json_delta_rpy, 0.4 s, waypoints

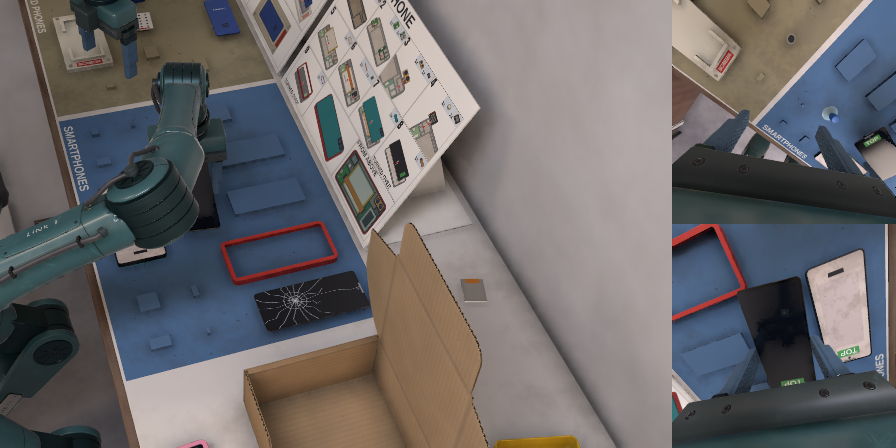R 431 6 56, 0 -1 -100, -99 12 0, 71. L 366 266 128, 0 -1 -100, 49 -87 0, 92. Base. Camera 210 -1015 1151, 28 60 -75, 94 -35 8

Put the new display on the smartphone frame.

{"right": {"position": {"x": -2.2, "y": 0.4, "z": -8.5}, "rotation": {"roll": 0.0, "pitch": 0.2, "yaw": 6.8}, "grip": 0.61}, "left": {"position": {"x": -0.1, "y": -0.1, "z": -0.2}}}
